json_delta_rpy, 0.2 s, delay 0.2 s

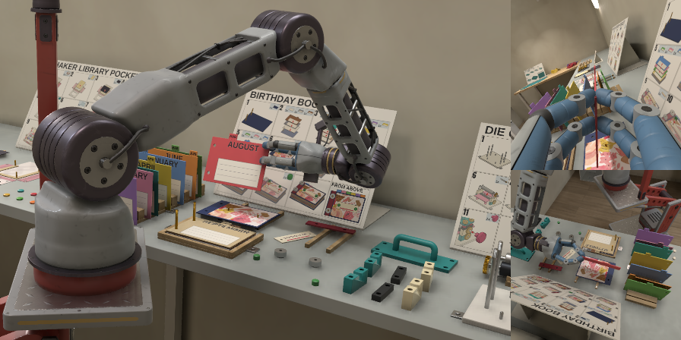R 679 473 161, -75 65 -8, 63 68 -37, 0, tips 19 -6 146, 18 6 146, -18 6 146, -18 -6 146. Base. Camera 325 -1056 557, 20 94 -27, 98 -19 6

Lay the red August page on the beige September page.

{"arm": {"position": {"x": -12.9, "y": -32.4, "z": -10.7}, "rotation": {"roll": -11.9, "pitch": 8.1, "yaw": -2.0}}}
